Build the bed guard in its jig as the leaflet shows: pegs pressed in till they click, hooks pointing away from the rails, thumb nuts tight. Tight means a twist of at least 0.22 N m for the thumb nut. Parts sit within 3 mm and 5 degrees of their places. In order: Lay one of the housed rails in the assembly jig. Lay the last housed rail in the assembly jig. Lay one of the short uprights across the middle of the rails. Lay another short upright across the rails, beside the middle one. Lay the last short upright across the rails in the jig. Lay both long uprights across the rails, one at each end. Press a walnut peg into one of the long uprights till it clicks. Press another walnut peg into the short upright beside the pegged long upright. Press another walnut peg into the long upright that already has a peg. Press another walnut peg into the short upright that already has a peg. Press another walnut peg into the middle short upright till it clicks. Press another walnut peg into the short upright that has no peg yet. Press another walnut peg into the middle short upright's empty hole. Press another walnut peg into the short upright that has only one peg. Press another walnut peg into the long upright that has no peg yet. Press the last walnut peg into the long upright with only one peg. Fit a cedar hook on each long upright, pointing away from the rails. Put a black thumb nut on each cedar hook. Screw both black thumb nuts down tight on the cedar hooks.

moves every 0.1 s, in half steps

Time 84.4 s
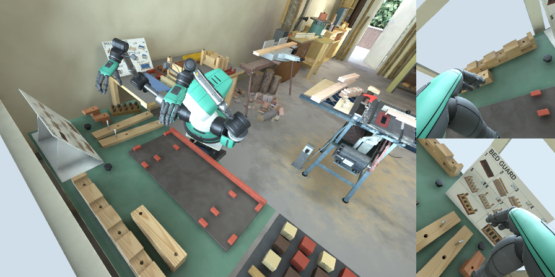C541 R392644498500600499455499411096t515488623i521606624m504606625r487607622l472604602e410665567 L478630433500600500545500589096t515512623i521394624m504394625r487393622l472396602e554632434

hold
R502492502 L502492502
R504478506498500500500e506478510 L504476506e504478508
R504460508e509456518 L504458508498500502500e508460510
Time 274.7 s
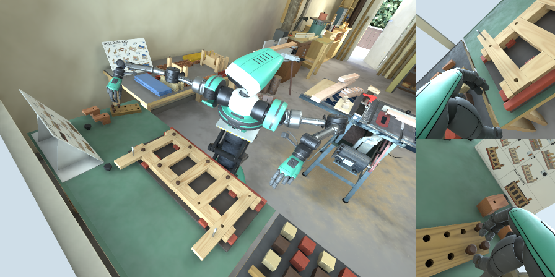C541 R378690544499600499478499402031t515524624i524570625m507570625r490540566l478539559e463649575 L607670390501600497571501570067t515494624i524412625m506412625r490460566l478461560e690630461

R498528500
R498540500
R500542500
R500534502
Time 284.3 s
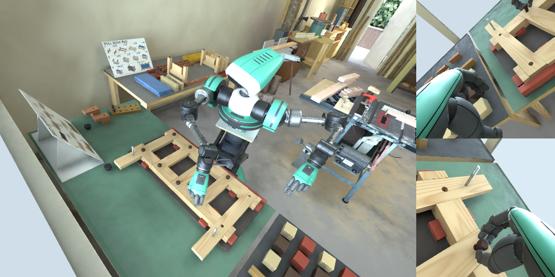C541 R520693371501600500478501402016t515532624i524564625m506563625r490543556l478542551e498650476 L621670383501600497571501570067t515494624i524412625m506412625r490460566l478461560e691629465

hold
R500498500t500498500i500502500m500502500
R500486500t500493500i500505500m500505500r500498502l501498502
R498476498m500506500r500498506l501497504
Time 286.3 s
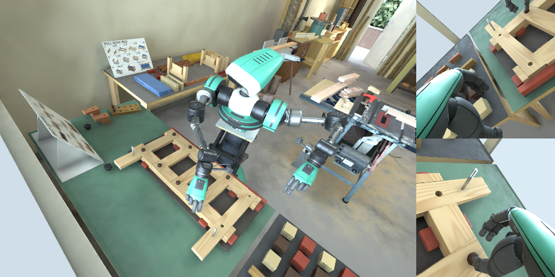C541 R519693366500600500478500402035t514520625i524570625m506570626r490540566l479539559e507650472 L621670383501600497571501570067t515494624i524412625m506412625r490460566l478461560e691629465

R496498498t503511498 L472502511
R490484506 L453500524
R479470519496502500500t502511498 L441498534
R460468544498504500500t500502500 L445498534
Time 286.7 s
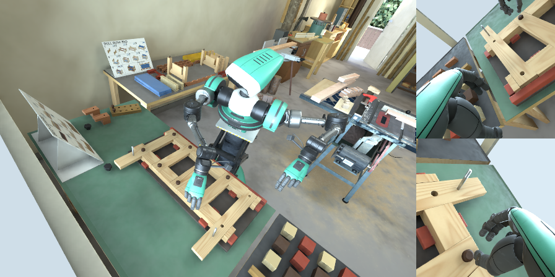C541 R517691367499600499478499402025t517530623i524570625m506570626r490540566l479539559e502649474 L613670387502600497571501570067t515494624i524412625m506412625r490460566l478461560e690629463

R443478566500506500500t498495501 L459498524
R431492581500508500500t498494501e395494564 L477500513
R426500587500508500500
R424500589502508500500t499498500
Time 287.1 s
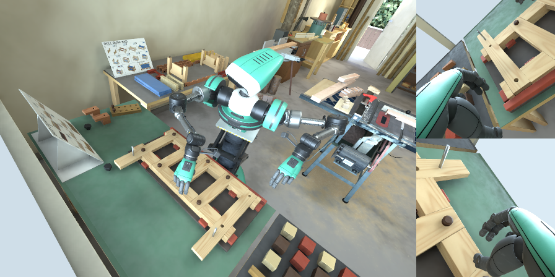C541 R504688382499600498473497404030t516525624i524570625m506570626r490540566l479539559e481648486 L607670390501600497571501570067t515494624i524412625m506412625r490460566l478461560e690630460

R426502589504506498500
R426502589504506498500
R424502589502508498500e438500586
R424500589502508500500e446496588
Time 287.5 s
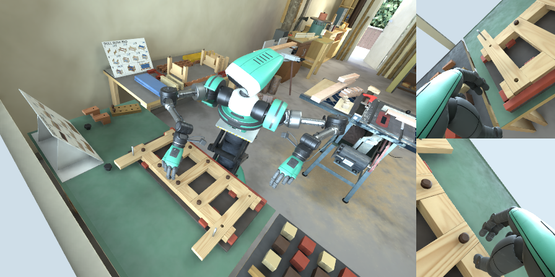C541 R489688400499600498468498405030t515524624i524570625m506570626r490540566l479539559e467649503 L607670390501600497571501570067t515494624i524412625m506412625r490460566l478461560e690630460

R424500591502508500500e452498594
R426500591502506500500e460502594
R424502589502508498500e468504593
R424500589502508498500e476502593
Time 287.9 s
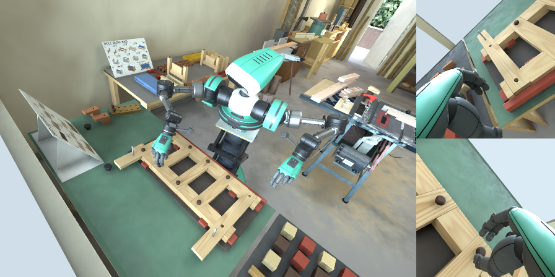C541 R471688420499600498462498407030t515524624i524570625m506570626r490540566l479539559e458649523 L607670390501600497571501570067t515494624i524412625m506412625r490460566l478461560e690630460

R424500589502508500500e482502595
R426500589502506500500e488500596
R426502589502508500500
R424502587502508500500
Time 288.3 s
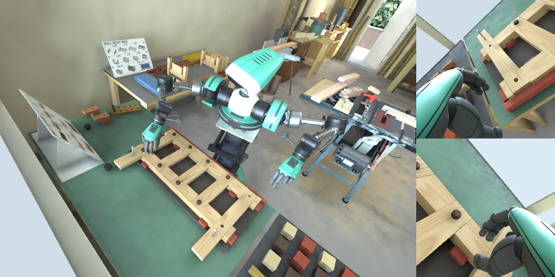C541 R458688436499600499458498409030t515524624i524570625m506570626r490540566l479539559e455650542 L607671390501600497571501570067t515494624i524412625m506412625r490460566l478461560e690631460

R424498587500508500500
R426500589500506498500
R426500589502508498500
R426502587502508500500
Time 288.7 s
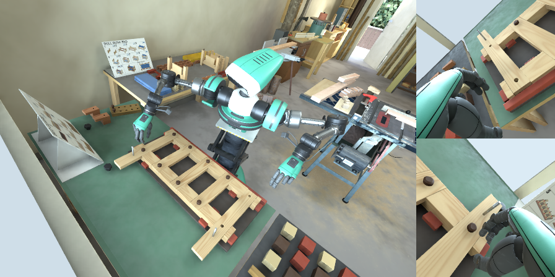C541 R441688456499600499452499412030t515524624i524570625m506570626r490540566l479539559e457650561 L607670390501600497571501570067t515494624i524412625m506412625r490460566l478461560e690631460

R426502587502508500500
R426502587500508500500
R424500587500508500500
R424502587500508500500
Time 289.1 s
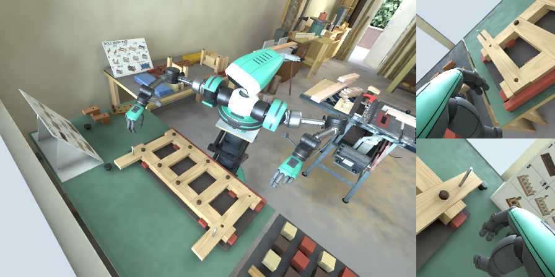C541 R425688474499600499448499415030t515524624i524570625m506570626r490540566l479539559e462649574 L607670390501600497571501570067t515494624i524412625m506412625r490460566l478461560e690631460

R426502587500506500500
R426502587500506500500
R426500589502508500500e521504535
R426502587502508500500
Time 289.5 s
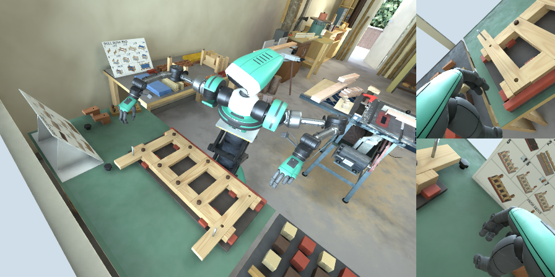C541 R410689492499600499443499418030t515524624i524570625m506570626r490540566l479539559e467649583 L607670390501600497571501570067t515494624i524412625m506412625r490460566l478461560e690631460

R426502587500508500500
R426504587500508500500
R426500587500508500500
R426500587500508500500
